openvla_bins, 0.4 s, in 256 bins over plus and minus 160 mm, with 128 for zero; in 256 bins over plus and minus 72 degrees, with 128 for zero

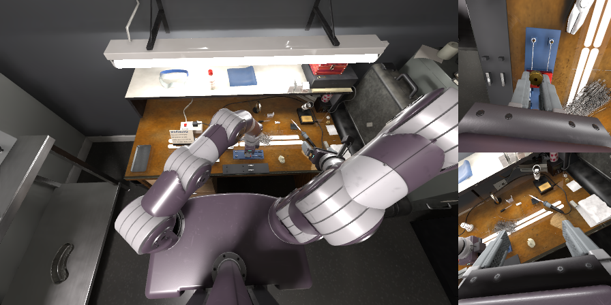R 354 -16 680, 15 -39 91, 96 26 -4, 94. L 104 1 934, -2 48 88, 10 -87 47, 21. Base. Camera 869, 0 -48 -88

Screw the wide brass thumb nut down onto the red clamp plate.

128 128 128 128 128 128 255 128 128 128 127 145 161 0 128 128 128
